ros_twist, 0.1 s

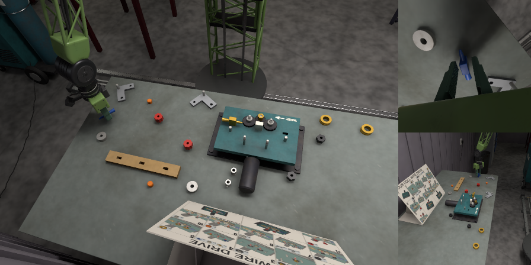R 827 -237 871, 0 0 -100, -55 -84 0, 30. Base. Camera 1240 361 1648, -48 -26 -84, -34 94 -10

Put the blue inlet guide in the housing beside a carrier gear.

twist: {linear: {x: 0.000, y: 0.000, z: 0.000}, angular: {x: 0.00, y: 0.00, z: 0.00}}
gripper: {position: 0.006}
cmd_vel: {linear: {x: 0.000, y: 0.000}, angular: {z: 0.00}}
